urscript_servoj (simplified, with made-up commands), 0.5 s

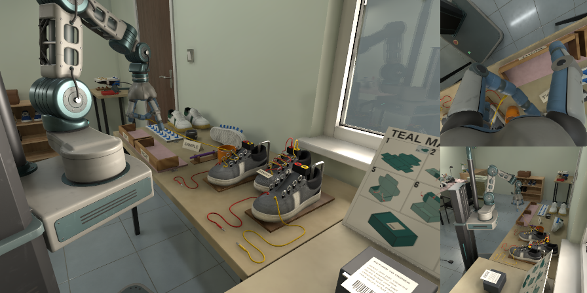R joints -82 72 5 122 0 54 12, 388 216 193, 0 0 -100, 100 -4 0, 0, tips 0 -7 128, 97 0 156, 0 8 129, -97 0 156. Torso joints 586. Base. Camera -229 -583 456, 77 54 -35, 58 -82 0
servoj([-1.4300, 1.2613, 0.0816, 2.1262, 0.0032, 0.9344, 0.2089])
rq_move(255)
set_thumb([0.000, -0.007, 0.128])
set_index([0.097, 0.000, 0.156])
set_middle([0.000, 0.008, 0.129])
set_ring([-0.097, 0.000, 0.156])
set_torso([0.586])
set_base([0.000, 0.000, 0.0000])

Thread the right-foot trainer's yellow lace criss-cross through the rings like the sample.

servoj([-1.4282, 1.3703, 0.1120, 2.0806, 0.0048, 0.9488, 0.1403])
set_thumb([0.000, -0.003, 0.124])
set_middle([0.000, 0.001, 0.122])
set_ring([-0.096, 0.000, 0.156])
